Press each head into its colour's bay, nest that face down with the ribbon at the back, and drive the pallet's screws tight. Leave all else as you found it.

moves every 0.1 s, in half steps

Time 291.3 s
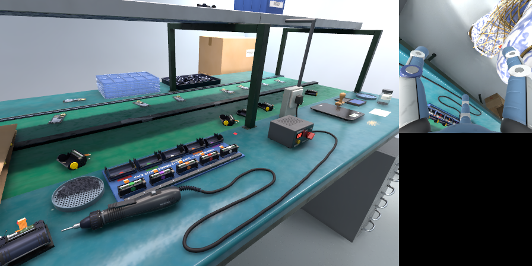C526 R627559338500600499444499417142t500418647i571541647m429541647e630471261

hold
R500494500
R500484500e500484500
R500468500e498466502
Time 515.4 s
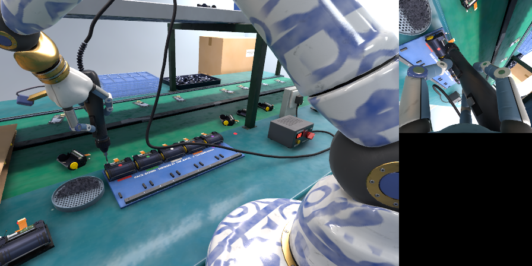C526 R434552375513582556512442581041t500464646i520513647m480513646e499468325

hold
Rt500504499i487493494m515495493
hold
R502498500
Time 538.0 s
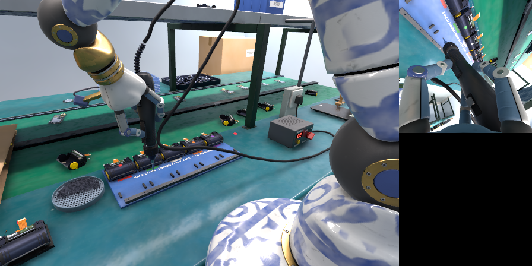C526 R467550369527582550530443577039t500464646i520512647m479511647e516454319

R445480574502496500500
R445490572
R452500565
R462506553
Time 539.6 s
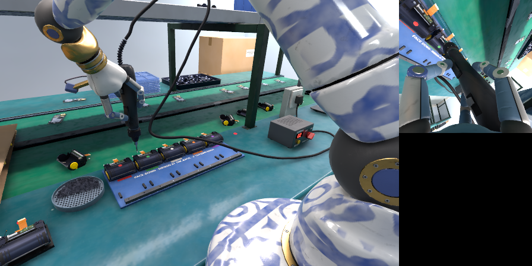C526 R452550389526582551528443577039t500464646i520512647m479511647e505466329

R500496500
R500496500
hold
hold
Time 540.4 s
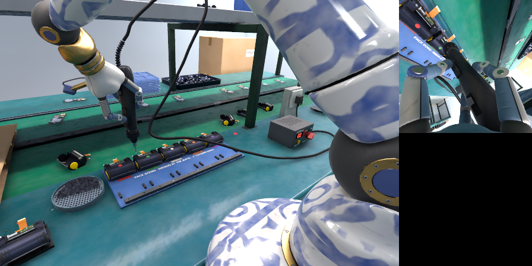C526 R451551389527582551528443577039t500464646i520512647m479511647e503466330

R500504500
R500508498
hold
hold
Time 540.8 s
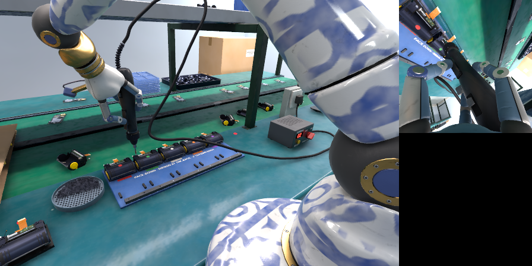C526 R450552389527582551528443577039t500464646i520512647m479511647e503467330

hold
hold
R500504500t500516495i478487487m522488488
R500508500t500526491i468481477m533482478
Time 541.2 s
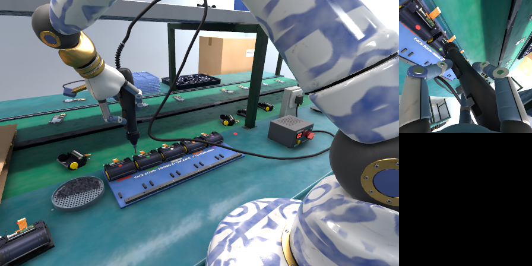C526 R450553389527582551528443577039t500465645i520512647m479511647e503467330

R500508500t500528489i465479474m535480475
R500508500t500525490
R500508500m535480475
R500508500i466479474
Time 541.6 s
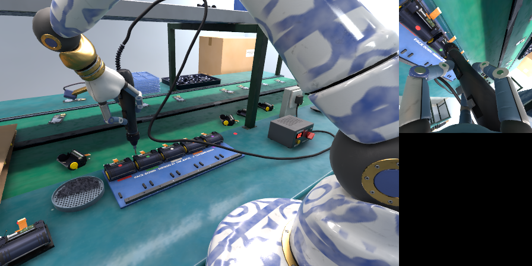C526 R450554389527582551528443577036t500468645i519512646m480511646e502467330

R500508500
hold
R500508500
hold
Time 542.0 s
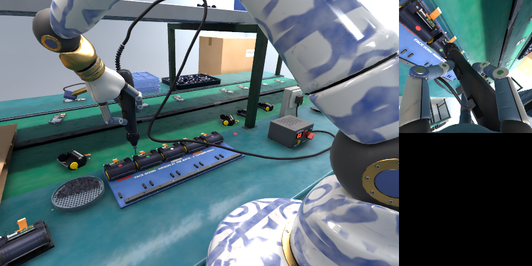C526 R450554388527582551528442577035t500468645i519512646m480512646e502468330

hold
hold
hold
hold
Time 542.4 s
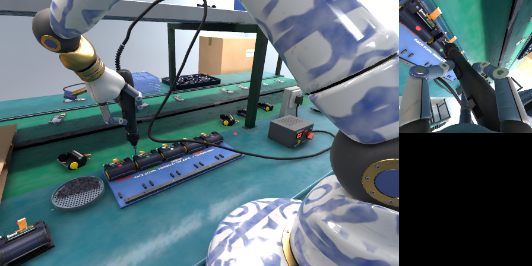C526 R450554388527581551528442577035t500468644i519512646m480512646e502468330

hold
hold
Rt500523491i465479474m535480474
hold
hold
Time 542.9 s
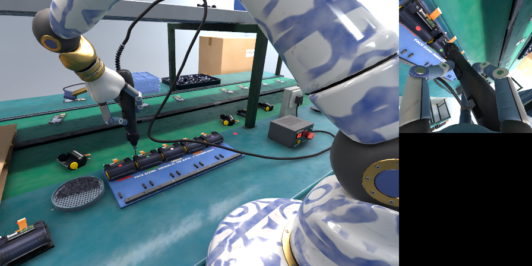C526 R450554388527581551528442577035t500468644i519512646m480512646e502468330

hold
hold
R502484500t500518494i471483481m530484481
R508462495t500514496i475485485m526486485
R534460476500502502500t500512497i478488488m523489488
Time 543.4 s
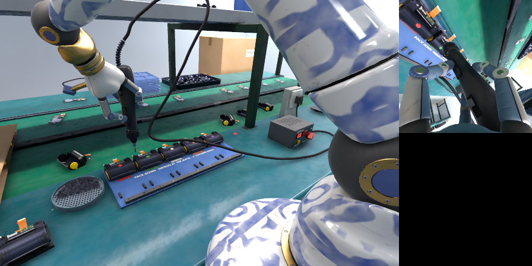C526 R451550388526582551528443577036t500467645i519511647m480511646e504466329

R565474453500506502500t500510497i480490489m521491489
R582490440500506500500t500509497i481491490m520492490e560450466
R584500438500506500500t500509498i482492491m519492491
R576510443500508500500t500509498i483492492m518493492
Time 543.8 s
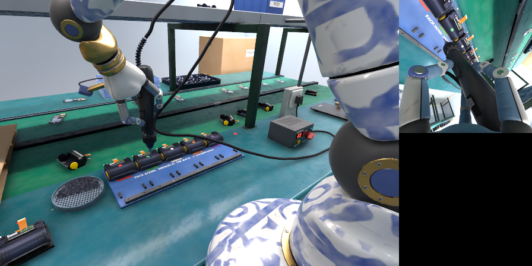C526 R468549376527582551532443576038t500465646i519512647m479511647e516456322

R567518447500508498500t500510498i484490492m516491492
R557524456500508498500t500510498
R550522462500506498500i485491493m516491493
R538516471t500510498
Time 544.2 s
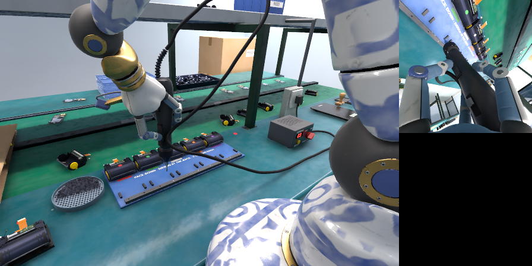C526 R480554367529582550535442574038t500465646i520511647m479511647e521452316

R525512480498504498500m516492493
hold
R504500498
hold
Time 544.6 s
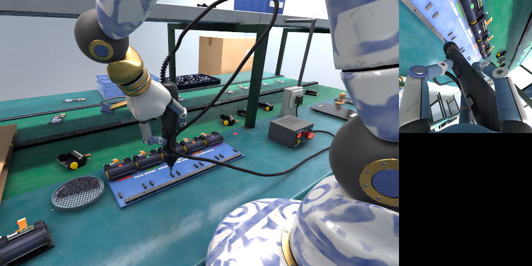C526 R482555365530582549536443574039t500465646i520511647m479511648e522451315

hold
hold
hold
hold
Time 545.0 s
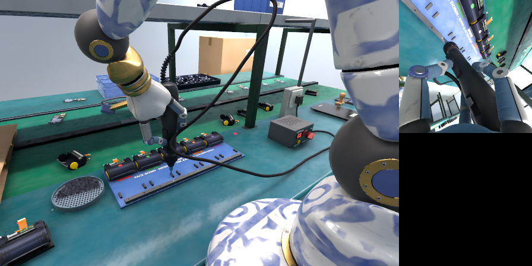C526 R482555365530582548536443574039t500465646i520511647m479511648e522451315

hold
hold
R506502496
R510508493
R508510495
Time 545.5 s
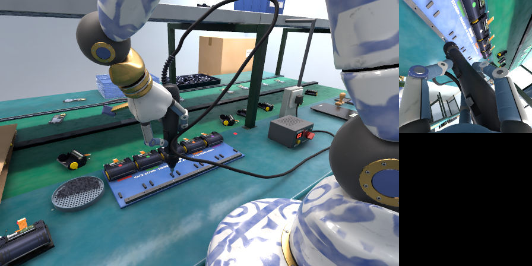C526 R483556365530582548536443574039t500465646i520511647m479511648e522451315

R502508498
R500506500
R500506500
hold
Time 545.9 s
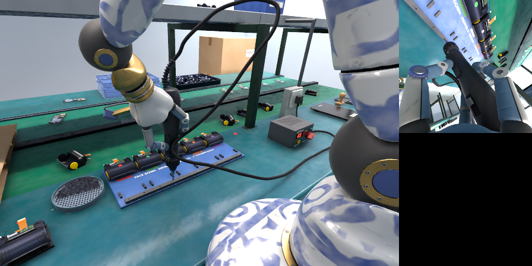C526 R483558365530582548536443574038t500465646i520512647m479511648e522451316

hold
hold
hold
R498484504
R493468513
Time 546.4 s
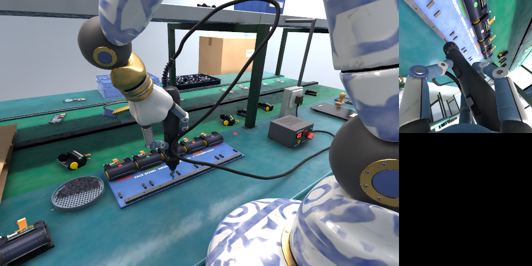C526 R483556365531582548536443574038t500465646i520511647m479511648e522451316

R478456536500500498500
R462456557500502496500
R451464572500502496500
R449472578500502496500
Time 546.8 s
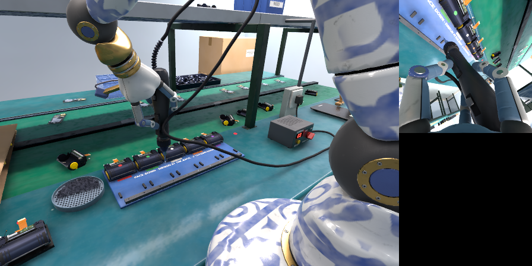C526 R474549377533582547536443574038t500465646i520511647m479511648e519453320

R451482580
R451492580
R459502567502500500500
R466508555
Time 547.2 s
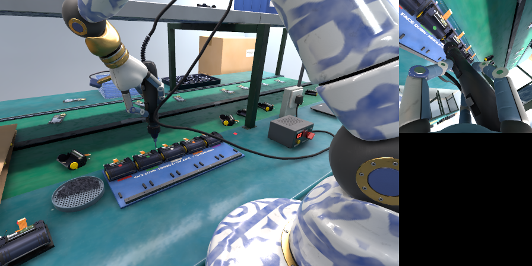C526 R465548392534582546536443574038t500465646i520511647m479511648e511461329

R476510536
R485510521
hold
hold
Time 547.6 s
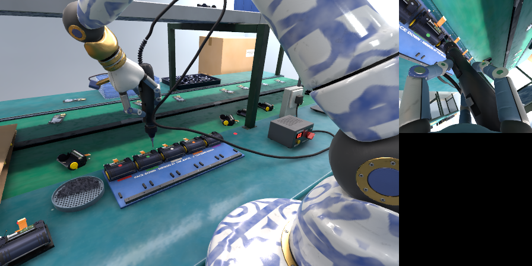C526 R462550397534582546536443574038t500465646i520511647m479511648e507466332

R500496498
hold
hold
hold
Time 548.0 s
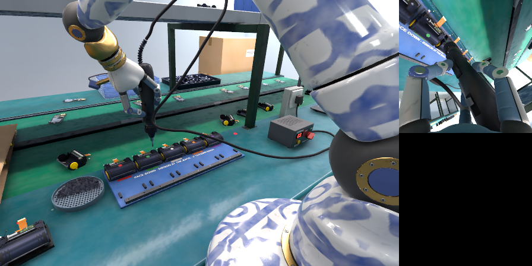C526 R462550397533582547536443574038t500465646i520511647m479511648e507465332

hold
hold
hold
hold
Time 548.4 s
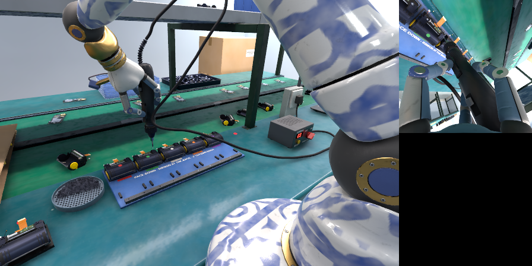C526 R462550397533582547536443574038t500465646i520511647m479511648e507465332

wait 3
R496500498e501504508
R492502495
hold
R498500496
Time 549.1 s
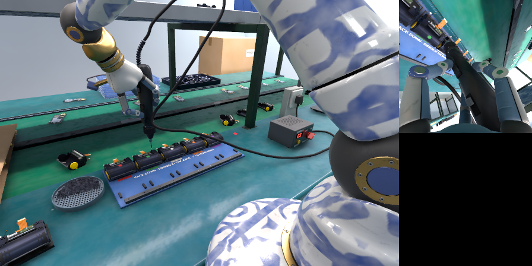C526 R461551396533582547536443574038t500465646i520511647m479511648e507466333

R500504500
R500508500
R500506498
hold
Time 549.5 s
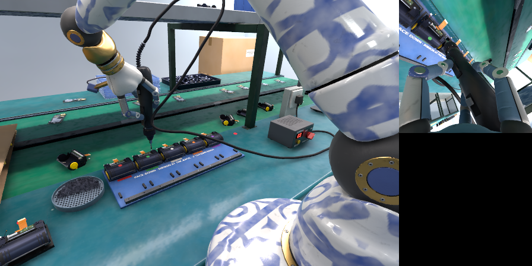C526 R461552396533582547536443574038t500465646i520512647m479511648e506466333

hold
hold
hold
R500502500t500517494i476486486m524487486
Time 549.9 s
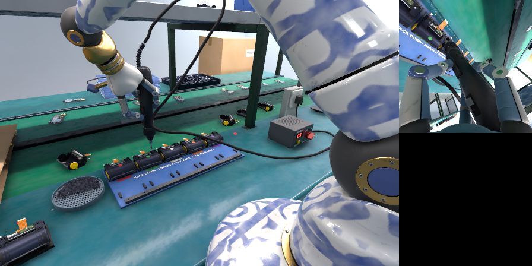C526 R461552396533582547536443574038t500465646i520512647m479511648e506466333

R500508500t500527490i466480476m534481476
R500510500t500528488i464479472m537480472
R500510500t500526489i465478472
R502510500m537479472
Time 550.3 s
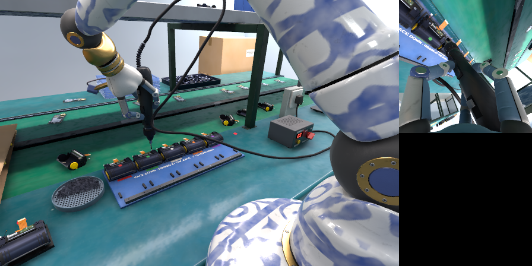C526 R461553396533582547536443574035t500469645i518513647m480512647e506467333

R502512500t500524490
Ri465477473
R500512502
R500514502
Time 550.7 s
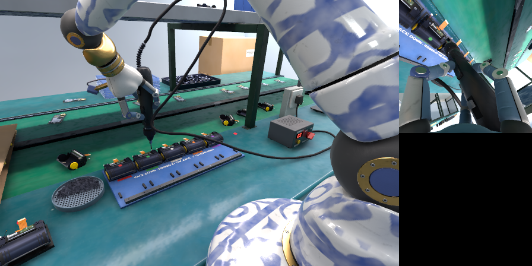C526 R461553396533582547536443573035t500469645i518513647m480512647e506467333

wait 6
Rt500523491m537480473
hold
hold
hold
hold
hold
Rt500527488i461474466m542477465
R502514502t500528487i460473464m543476463
hold
hold
hold
R500514502
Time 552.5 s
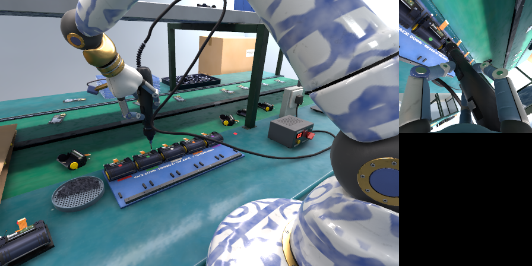C526 R461553396533582547536443574034t500470644i518513647m480512647e506467333

hold
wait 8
Rt500531485i457472457m546475456
R502516502t500532484i456471455m547474454
hold
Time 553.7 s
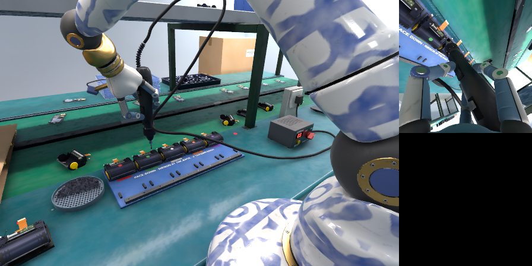C526 R461554396533582547536443574034t500471644i518514647m480513647e506467333

Rt500533482i456472457m545472457
hold
hold
hold
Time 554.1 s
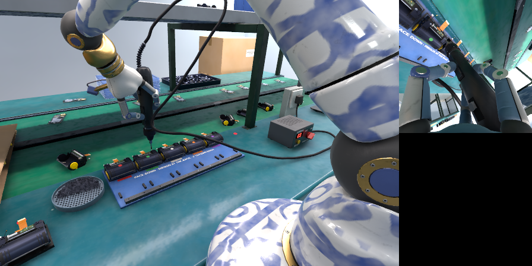C526 R461554395533582547536443574034t500472643i517515647m480512647e506467333

hold
hold
Ri458470457m546474456
hold
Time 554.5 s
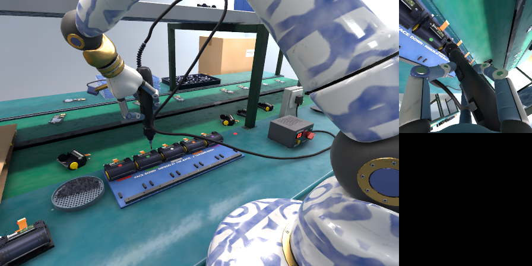C526 R461554395533582547536443574033t500472643i517515646m480512647e506467333

hold
hold
hold
hold
hold
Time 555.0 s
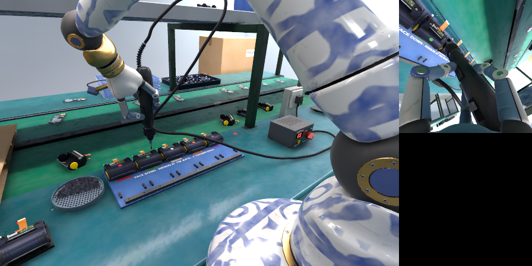C526 R461554395533582547536443574033t500472643i517515646m480513647e506467333

R502488502t500527488i462471465m543476464
R506466498500502498500t500521492i467474473m538480472
R529462478502504498500t500516495i472479480m532484479
R555470454502506498500t500512496i477482485m527488484
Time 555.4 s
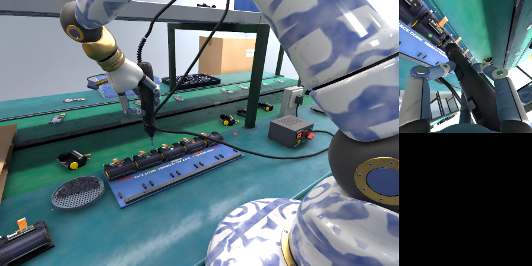C526 R463550394534582546537443573034t500470644i518513647m480512647e508464331

R572488439500508496500t500511498i480484488m525490487
R574500437500508496500t500510498i480486489m521488489
R570510439500508496500t500510498i481488490m520489490
R564516445500508498500t500509497i482488490m519489490
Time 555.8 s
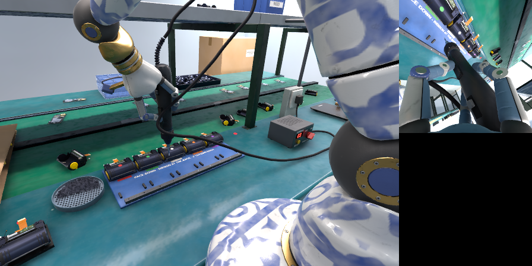C526 R478549382538581545540442571036t500469645i519512647m479511648e517455323

R557520454498508498500t500509498i483489491m519490491
R547520461498506498500
R534516470500504498500t500509498i484489492m518491491
R523510480500504498500t500509498
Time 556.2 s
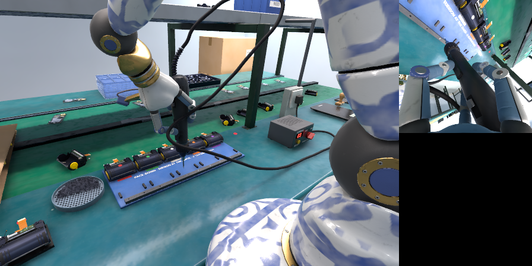C526 R489554373540581544542442569036t500468645i519512648m479511648e522452319

R511504491
Rt500508498
R500498498m517491491
hold
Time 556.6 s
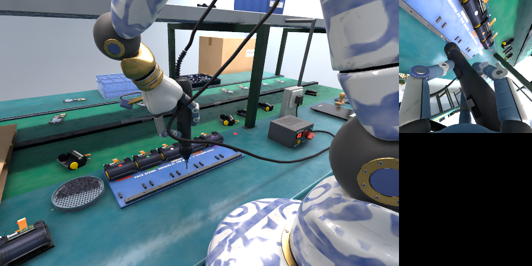C526 R490554372541581543543442569036t500468645i519512648m479511648e522452318

hold
hold
hold
R500498500500500500500
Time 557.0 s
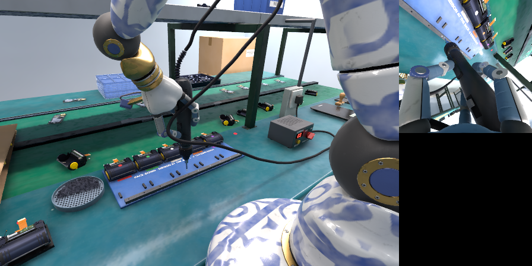C526 R490554372541581543543442569037t500468645i519512648m479511648e522452318

hold
hold
hold
R496504494
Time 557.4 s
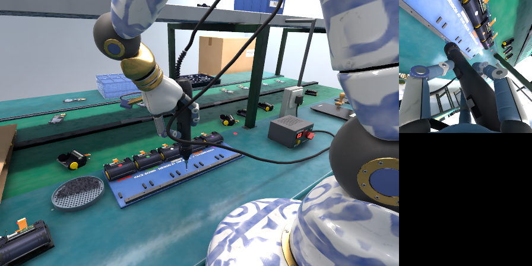C526 R490554372540581543543442569037t500468645i519512648m479511648e522452318

R493510490
R495512492
R498510496
R500508498
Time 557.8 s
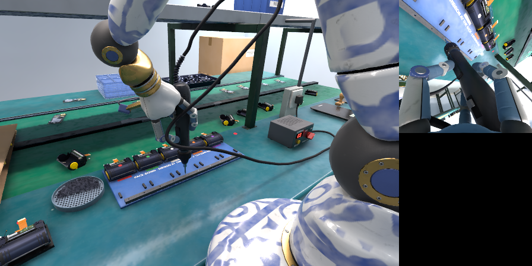C526 R489557371540581543543442569036t500468645i519513648m479511648e520453319

R500508498
hold
hold
hold
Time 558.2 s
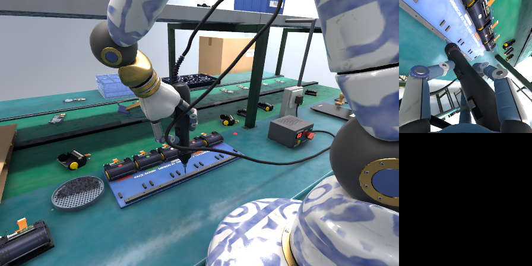C526 R489557371540581543543442569036t500469645i518514648m479512648e520453319

hold
R500490506
R495472514498500500500
R482458535498498502500
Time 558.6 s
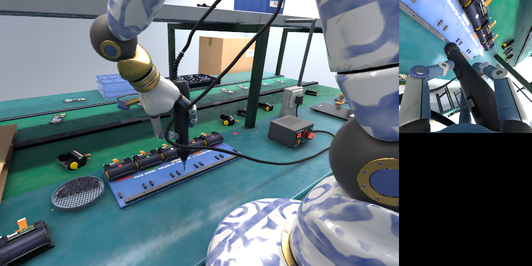C526 R488554373540581542543442570037t500468645i518513648m478511648e521453319

R468454554498496504500
R457462571498496504500e490514535
R449472576
R447482578
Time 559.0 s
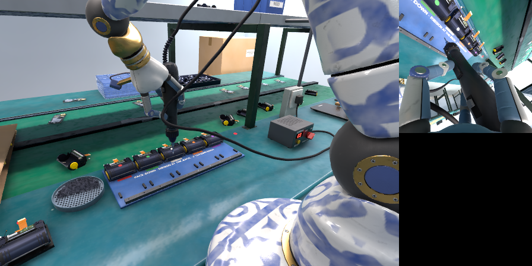C526 R480548386537583542543445571037t500468645i518513648m478511648e519455325

R447492572
R454502563502498500500
R463508551
R476510532
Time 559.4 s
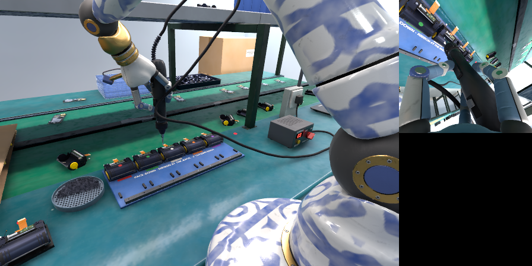C526 R469549400537583542543445572037t500468645i518513648m478511648e511464333

R485510517
R492506507
hold
R500496500
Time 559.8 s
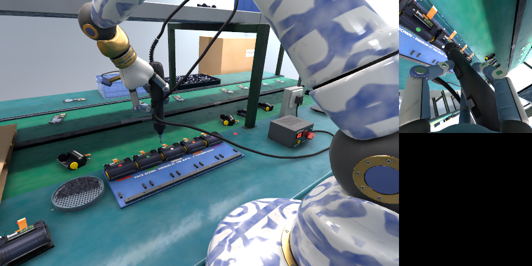C526 R468550401537583542543445571037t500468645i518513648m478511648e509466335

hold
hold
hold
hold
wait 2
